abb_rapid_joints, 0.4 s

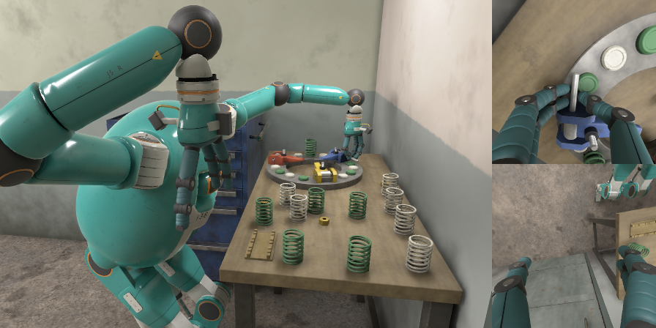R joints 109 120 -44 113 124 -115 -58, 328 -418 1069, 0 0 -100, 0 100 0, 126, tips 0 -75 146, 12 74 147, -12 74 147. L joints 106 96 -84 66 -74 84 -133, 525 580 856, 1 -1 -100, -60 -80 0, 12, tips 0 15 145, 12 -14 146, -12 -15 146. Torso joints 352. Base. Camera 544 -878 1287, -29 90 -31, 95 30 -2
T_ROB_R: MoveAbsJ [109.0,120.0,-44.0,113.1,124.0,-115.3,-57.6], vmax, fine, tool0;
T_ROB_R: g_MoveTo 126.1;
T_ROB_R: Set_thumb [0.0,-74.9,145.6];
T_ROB_R: Set_index [11.5,73.6,146.7];
T_ROB_R: Set_middle [-11.5,73.6,146.7];
T_ROB_L: MoveAbsJ [105.8,95.6,-83.6,65.8,-74.2,84.5,-132.8], vmax, fine, tool0;
T_ROB_L: g_MoveTo 12.4;
T_ROB_L: Set_thumb [0.0,14.8,144.9];
T_ROB_L: Set_index [11.5,-14.5,146.2];
T_ROB_L: Set_middle [-11.5,-15.0,146.3];
Set_torso [351.5];
Set_base [0.0,0.0,0.0];

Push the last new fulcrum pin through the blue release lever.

T_ROB_L: MoveAbsJ [107.6,89.0,-82.7,61.5,-76.3,86.3,-130.5], vmax, fine, tool0;
T_ROB_L: g_MoveTo 15.6;
T_ROB_L: Set_thumb [0.0,17.2,144.9];
T_ROB_L: Set_index [11.5,-15.8,146.2];
T_ROB_L: Set_middle [-11.5,-15.2,146.3];
Set_base [-0.2,0.0,0.0];
